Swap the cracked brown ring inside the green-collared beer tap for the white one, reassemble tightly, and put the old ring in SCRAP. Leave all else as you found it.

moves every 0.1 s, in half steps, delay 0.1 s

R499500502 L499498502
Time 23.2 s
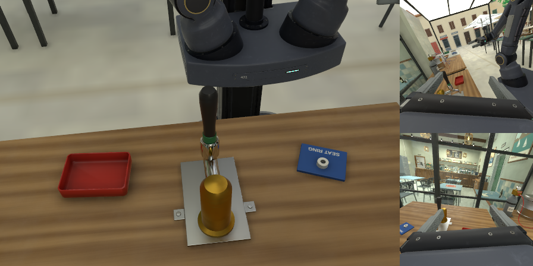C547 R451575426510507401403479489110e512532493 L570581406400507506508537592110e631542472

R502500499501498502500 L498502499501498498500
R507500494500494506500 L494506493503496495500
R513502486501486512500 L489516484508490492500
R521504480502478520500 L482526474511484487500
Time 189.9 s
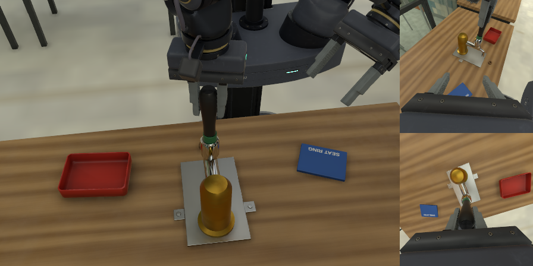C547 R500610365500600500404500527030e451561425 L553611379439572467452500588079e609535467

R501500502500616500500
R501500502500616500500
R501500502500616500500
R501500502500616500500e512486507
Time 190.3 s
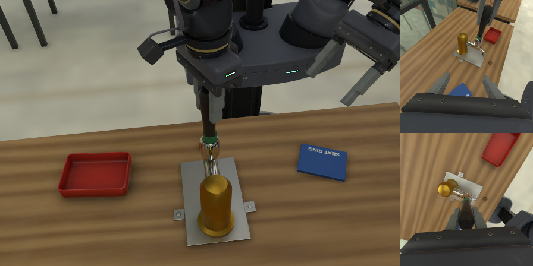C547 R500610365500600500454500589030e454556428 L553611379439572467452500588079e609535467

R501500502500616500500
R499500502500616500500
R499500502500618500500
R501500502500616500500e512488507
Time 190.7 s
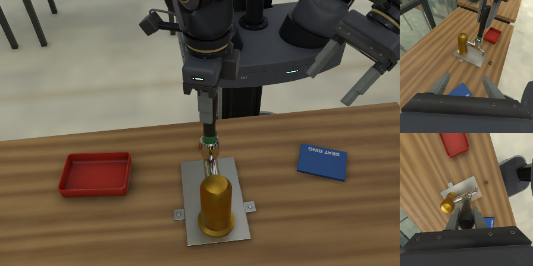C547 R500610365500600500536500593030e457552430 L553611379439572467452500588079e609535467

R501500502500616500500
R501500502499618498500
R501500502499618498500
R501500502499618498500
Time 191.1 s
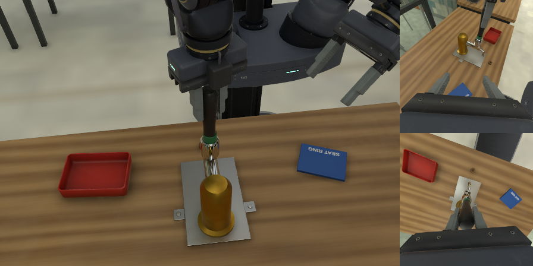C547 R500610365500600500593500537030e460549432 L553611379439572467452500588079e609535467

R501500504500616500500e512492505
R501500504500614500500
R501500504499614498500
R501500502500618500500
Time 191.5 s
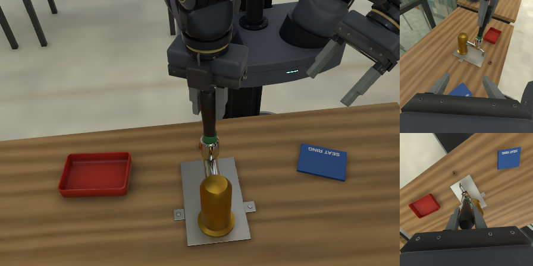C547 R500610365500600500590500456030e463547434 L553611379439572467452500588079e609535467

R501500502500618500500
R501500502500616500500e512494505
R501500502500618500500
R501500502500618500500
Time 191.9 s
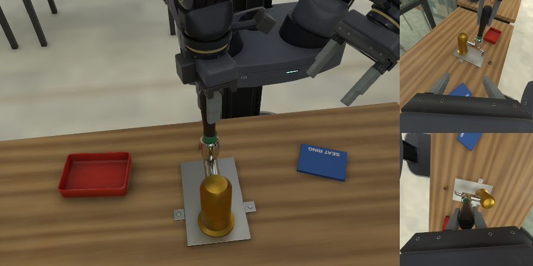C547 R500610365500600500528500404030e466544435 L553611379439572467452500588079e609535467

R501500502500618500500
R501500502500616500500
R501500502500610500510e511494503
R501500502500572500500
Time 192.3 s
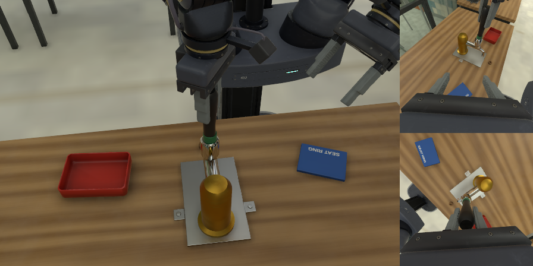C547 R500610365500600500447500415030e470543437 L553611379439572467452500588079e609535467

hold
hold
hold
hold
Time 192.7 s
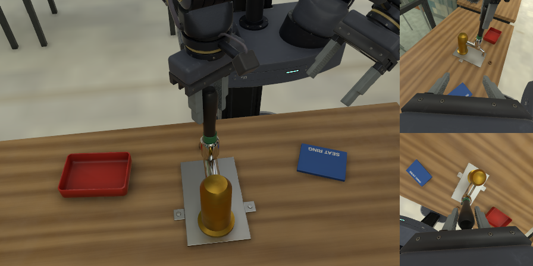C547 R500611365500600500423500436040e470542437 L553611379439572467452500588079e609535467

R501498502500492500500
R501498502498454501500
R501500502498412501500
R501498502500386500500
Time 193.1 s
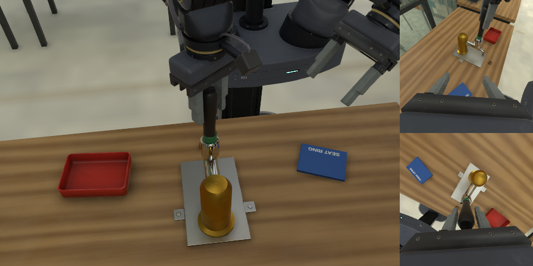C547 R500611365500600500426500432040e470542437 L553611379439572467452500588079e609535467

R499498502500382500500e482512488
R501498502500386500500
R501500504500382500500
R501498502500384500500
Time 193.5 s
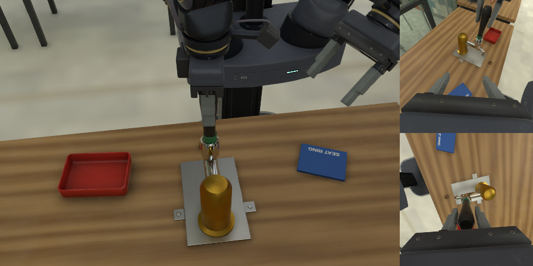C547 R500611365500600500497500400040e467544436 L553611379439572467452500588079e609535467

R499498502500382500500
R501498502500384500500e482514488
R501498502500384500500
R501500502500382500500
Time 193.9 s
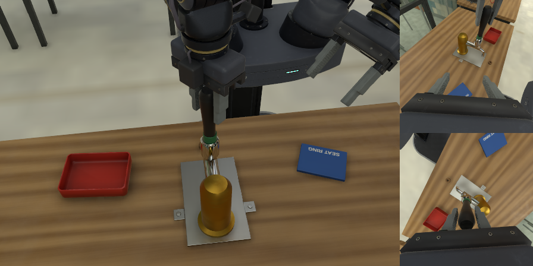C547 R500611365500600500578500438040e464546434 L553611379439572467452500588079e609535467

R501500502500382500500
R501498502498386501500e485516490
R501498502498384501500
R499498504500384500500
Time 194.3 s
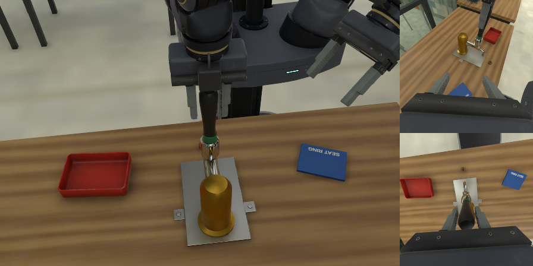C547 R500611365500600500599500517040e460549432 L553611379439572467452500588079e609535467

R501498504500384500500
R501498502500384500500e484518486
R501500502500382500500
R501500502498382501500
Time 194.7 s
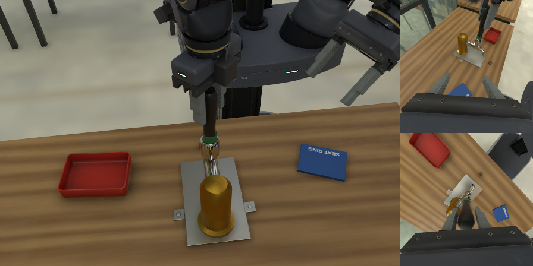C547 R500610365500600500563500578040e457552431 L553611379439572467452500588079e609535467

R501498502498384501500
R501496502500386500500e486524485
R501498502500392500500
R501500502500428500500
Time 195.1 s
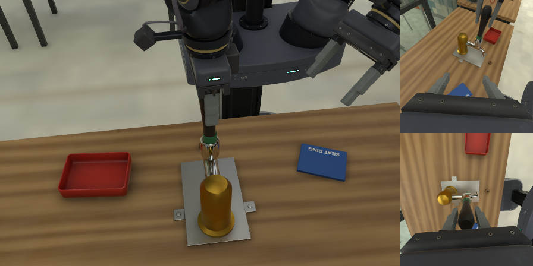C547 R500610365500600500474500597040e454555429 L553611379439572467452500588079e609535467

hold
hold
R501500502498500501480
hold
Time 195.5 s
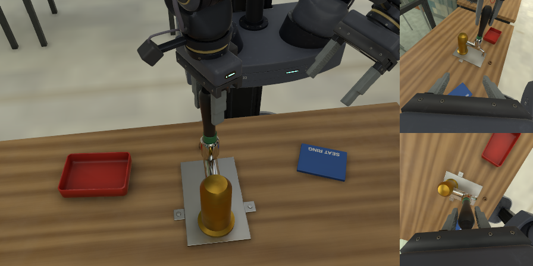C547 R500610365500600500445500584040e453557427 L553611379439572467452500588079e609535467

hold
hold
hold
hold
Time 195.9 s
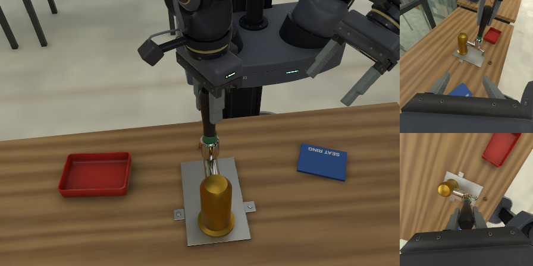C547 R500611365500600500445501583030e453557428 L553611379439572467452500588079e609535467

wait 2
R501498502500546500500
R501500502500592500500
R501502502502612499500e512486505
R501502502502614499500
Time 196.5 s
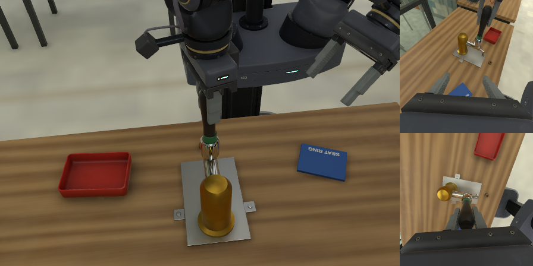C547 R500611365500600499464501593029e454555429 L553611379439572467452500588079e609535467

R501502502502616499500
R501502502502616499500e514488506
R501502502500618500500
R501502504500616500500
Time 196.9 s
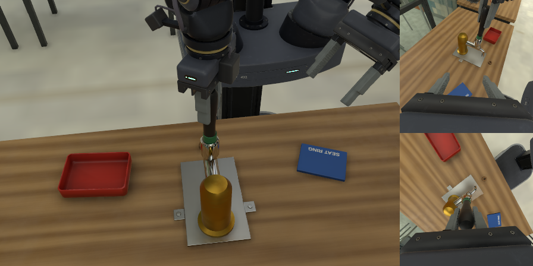C547 R500611365500600500552501585029e457551431 L553611379439572467452500588079e609535467

R501502504499616498500
R501502504499614498500e512492505
R501502504499614498500
R501502504499614498500
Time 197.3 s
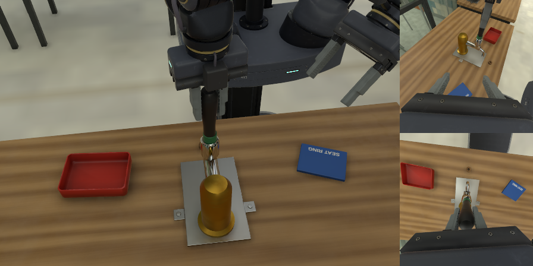C547 R500611365499600500598501519029e460549432 L553611379439572467452500588079e609535467

R501502504499616498500
R501502504499616498500
R501502502499618498500
R501502502500614500500e511494503
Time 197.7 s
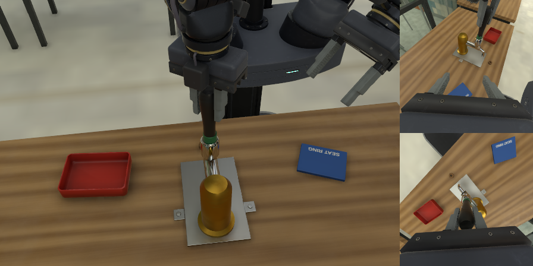C547 R500611365500600500581500441029e464546434 L553611379439572467452500588079e609535467

R501502502500616500500
R501502502500618500500
R501502502500618500500
R501502502500620500500
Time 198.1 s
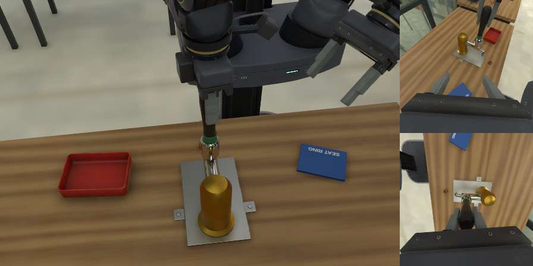C547 R500611365500600500514500401029e467544435 L553611379439572467452500588079e609535467

R501502502500620500500e511494503
R501502502500612500500
R501502502500576500500
R501500502
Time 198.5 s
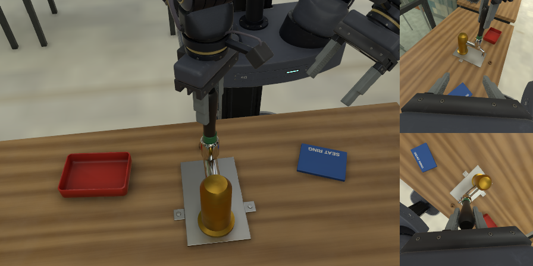C547 R500611365500600500439500421031e469543436 L553611379439572467452500588079e609535467

R499500502500510500500
hold
R499500504500504500516
hold
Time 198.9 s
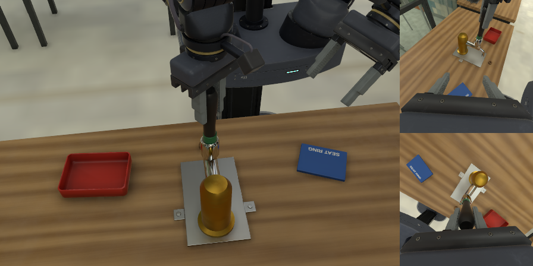C547 R500611365500600500429500429030e470542437 L553611379439572467452500588079e609535467

hold
R499500504500504500500
R501498502
hold
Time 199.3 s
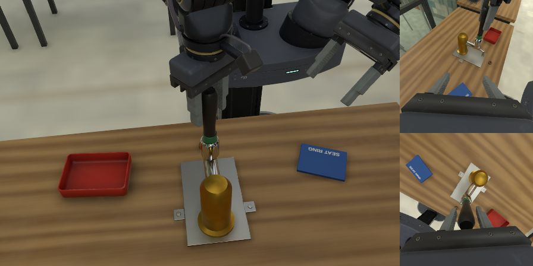C547 R500611365500600500428500431046e470542437 L553611379439572467452500588079e609535467

R502498501500492500500
R501498502500454500500
R501496502500420500500
R501484502500434500500
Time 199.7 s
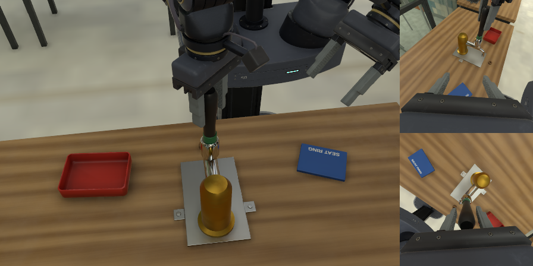C547 R500611365500600500443500418046e470542437 L553611379439572467452500588079e609535467

R501468502
R501442502500494500500
R501424504
R499432511497502497500
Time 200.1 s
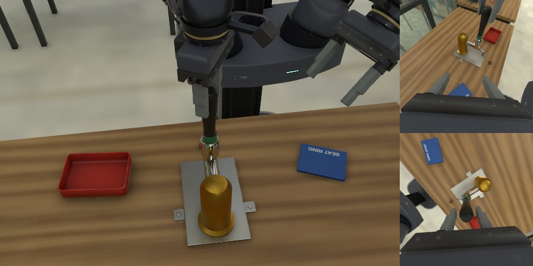C547 R500603365500600500463500407046e469542437 L553611379439572467452500588079e609535467

R494456524493504491500
R489494549492506486500
R484522569490508480500
R479546581487508477500
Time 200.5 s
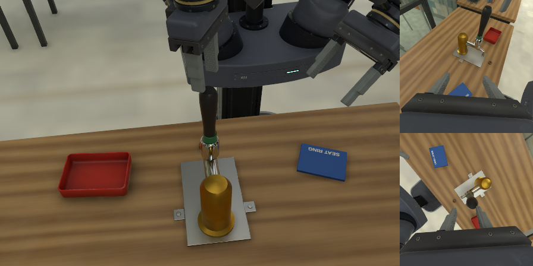C547 R498597372508600495460499409046e467539445 L553611379439572467452500588079e609535467

R478560585487510475500
R482578576486510473500
R487588564486510473500
R491596548487510475500
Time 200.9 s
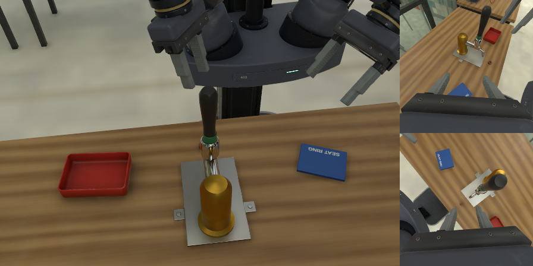C547 R494611387525595484453498412046e461534468 L553611379439572467452500588079e609535467

R495600535486510473500
R498604523486508473500
R499608517486508473500
R501602510485510475500
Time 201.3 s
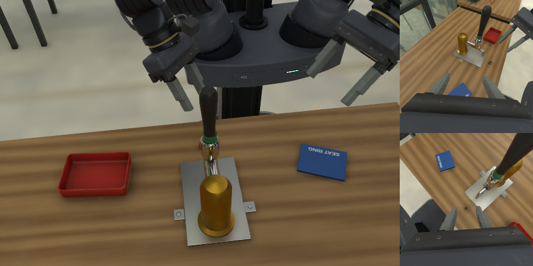C547 R494632394542587473447499415046e461533472 L553611379439572467452500588079e609535467

R502590506486510479500
R501566504489506484500e460530445
R501542502493504491500
R500518500496502495500
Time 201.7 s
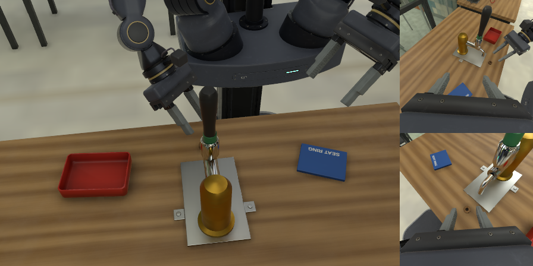C547 R494649394551578463442500419046e455538460 L553611379439572467452500588079e609535467

hold
hold
R501498502
hold
R502502501500500500492
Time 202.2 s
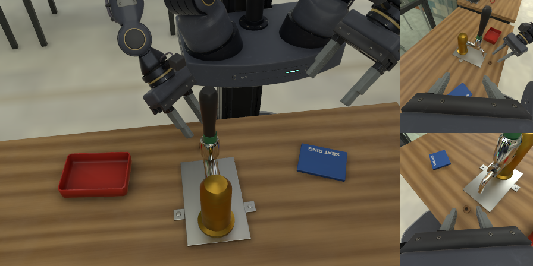C547 R494651394552576462442500419046e452540457 L553611379439572467452500588079e609535467

R508512498
R513526494
R518542491
R520550488
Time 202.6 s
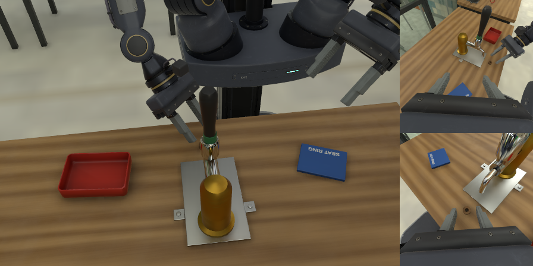C547 R495654394552576463442500419046e450542454 L553611379439572467452500588079e609535467

R516540491
R509522495
R504508501
R502502501
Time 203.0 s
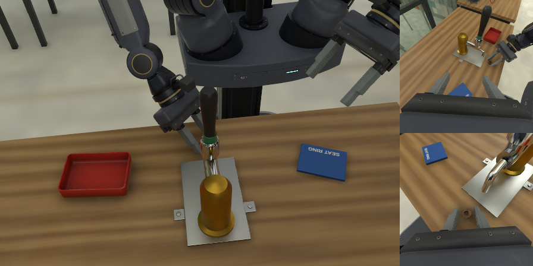C547 R498662391552576463442500419038e444550446 L553611379439572467452500588079e609535467

hold
R502498501500500500478
hold
hold
hold
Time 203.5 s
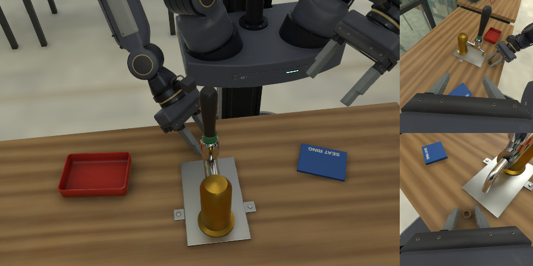C547 R498662391552577463442500419031e444550446 L553611379439572467452500588079e609535467

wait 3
R501500502500500500494
hold
hold
R501488502
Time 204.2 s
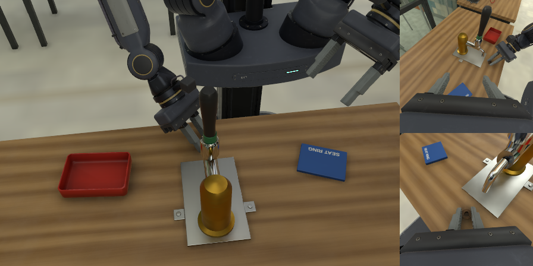C547 R498662391552576463442500419021e444550446 L553611379439572467452500588079e609535467

R496474501500502500500
R479464493498510501500
R460462484498518501500
R432464471500526500500
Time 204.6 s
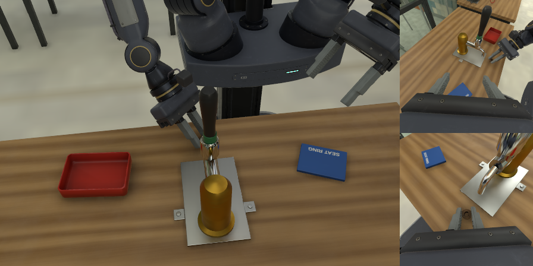C547 R495657390551576460438500422021e447546449 L553611379439572467452500588079e609535467

R413468462500530500500
R403476458500532500500
R399480458500534500500
R401484459500534500500
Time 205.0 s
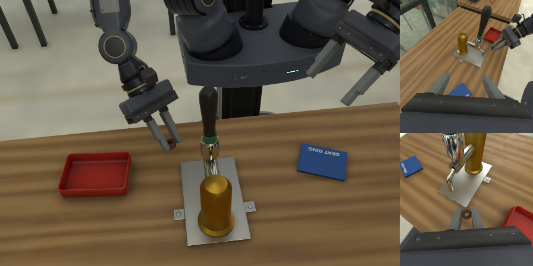C547 R477652382541576450423500436021e450542455 L553611379439572467452500588079e609535467

R399486459501534502500
R402488461499534502500
R402490461498532501500
R407492464500530500500
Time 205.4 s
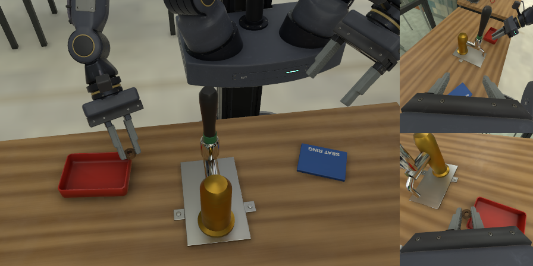C547 R459649375529577443411500455021e450542455 L553611379439572467452500588079e609535467

R419492469500528500500
R442492477498520501500
R465496487499512502500
R484498494501506502500
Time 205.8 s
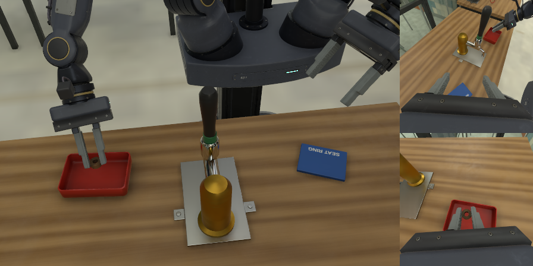C547 R441648368518576438404500473021e449544452 L553611379439572467452500588079e609535467

hold
hold
hold
hold
R501514502
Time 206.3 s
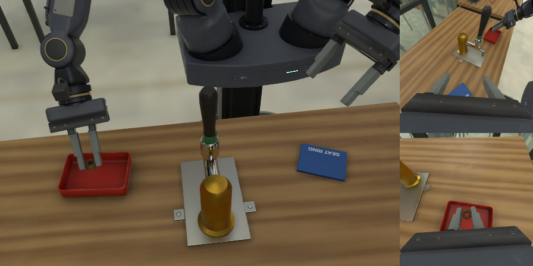C547 R440648367516577438403500475021e449544452 L553611379439572467452500588079e609535467

R501532502
R501550502
R502556501
R501546502
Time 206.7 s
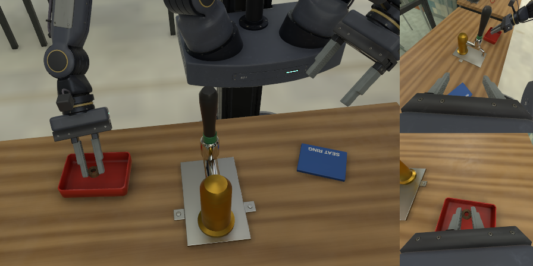C547 R440654367516577438403500474021e445547449 L553611379439572467452500588079e609535467

R501528504500500500515
R501510502
hold
R502498501
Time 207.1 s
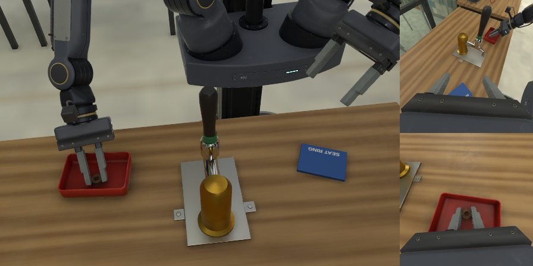C547 R440661367516577438403500475030e441552447 L553611379439572467452500588079e609535467

hold
hold
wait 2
R501484502
R501468502
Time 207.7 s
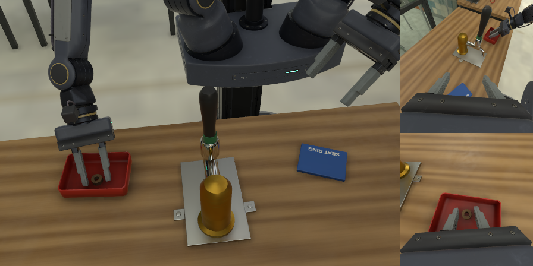C547 R440661367516577438403500475036e441552447 L553611379439572467452500588079e609535467

R501452502
R504444505500500500540
R508448521500500500540
R513460540500500500540
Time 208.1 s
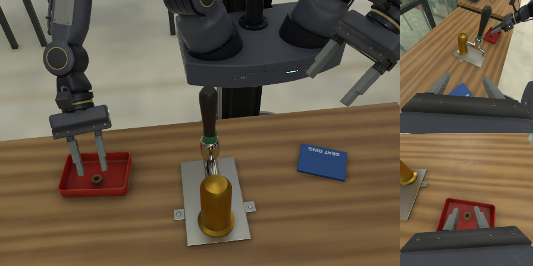C547 R440653367516577438403500475036e446546450 L553611379439572467452500588079e609535467

R520470563500500500540
R523476575500500500538
R520484563
R514492542
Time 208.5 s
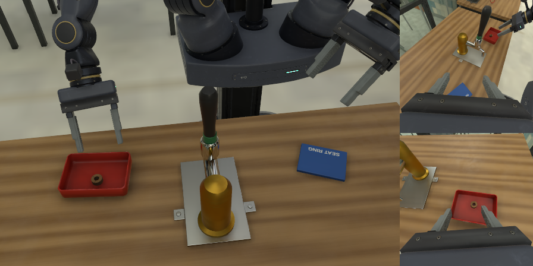C547 R444646380516577438403500475076e452540460 L553611379439572467452500588079e609535467

R506496521
hold
hold
hold
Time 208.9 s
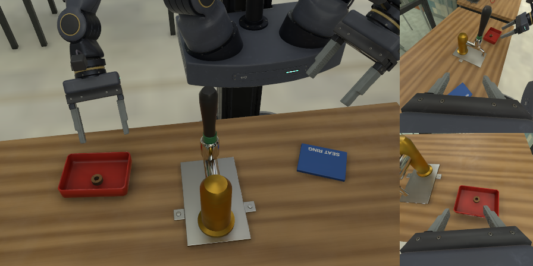C547 R445645384516577438403500475080e454538464 L553611379439572467452500588079e609535467

hold
hold
hold
hold
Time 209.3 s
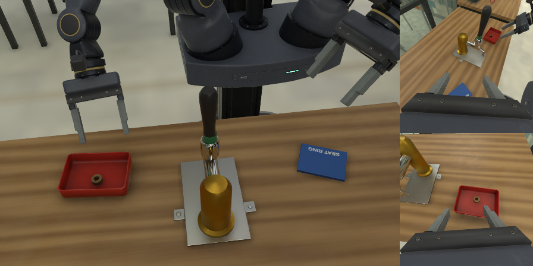C547 R445645384516577438403500475080e454538464 L553611379439572467452500588079e609535467

hold
hold
hold
hold
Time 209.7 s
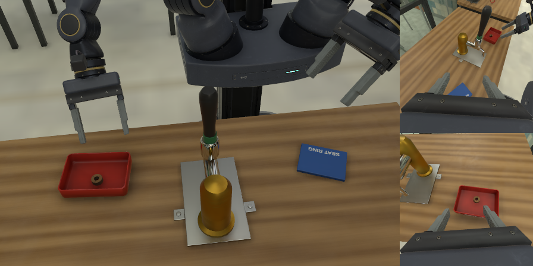C547 R445645384516577438403500474080e454538464 L553611379439572467452500588079e609535467

done
